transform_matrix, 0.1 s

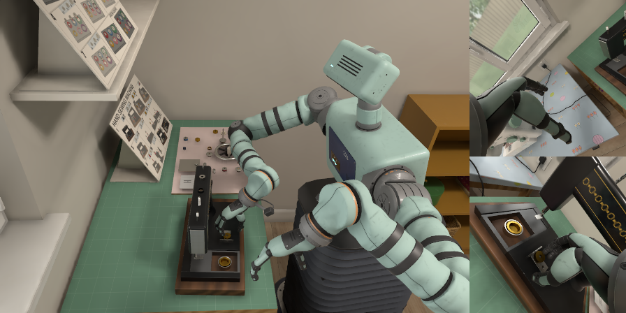R 442 6 78, -1 0 -100, 100 3 -1, 40, tips 13 13 105, 20 65 106, 6 66 105. L 413 362 343, 0 0 -100, -100 0 0, 81, tips 13 10 103, 18 -89 104, 3 -90 105. Base. Camera 604 809 966, -16 -79 -59, -98 18 3
right matrix: -0.031 0.999 -0.005 0.442 1.000 0.031 0.000 0.006 0.000 -0.005 -1.000 0.078; gripper: 0.040; thumb: 0.013 0.013 0.105; index: 0.020 0.065 0.106; middle: 0.006 0.066 0.105
left matrix: 0.001 -1.000 -0.004 0.413 -1.000 -0.001 -0.001 0.362 0.001 0.004 -1.000 0.343; gripper: 0.081; thumb: 0.013 0.010 0.103; index: 0.018 -0.089 0.104; middle: 0.003 -0.090 0.105
base: 0.000 0.000 0.000

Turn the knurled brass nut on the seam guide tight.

right matrix: -0.032 0.999 -0.002 0.447 0.999 0.032 0.001 0.009 0.001 -0.002 -1.000 0.070; index: 0.020 0.066 0.105; middle: 0.005 0.065 0.105
left matrix: 0.001 -1.000 -0.004 0.414 -1.000 -0.001 -0.001 0.363 0.001 0.004 -1.000 0.343
